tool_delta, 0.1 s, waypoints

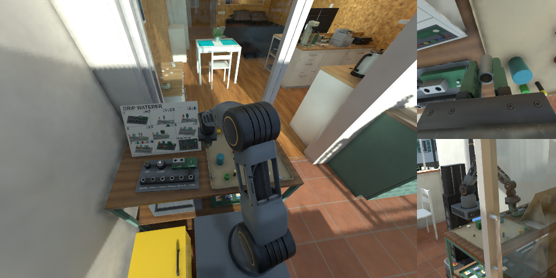R -5 581 515, 0 99 11, 100 -1 4, 21. Base. Head -7 47. Camera 693, 0 73 68, 100 0 0

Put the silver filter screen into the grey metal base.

R474408491500499504479 B500500500 E501500
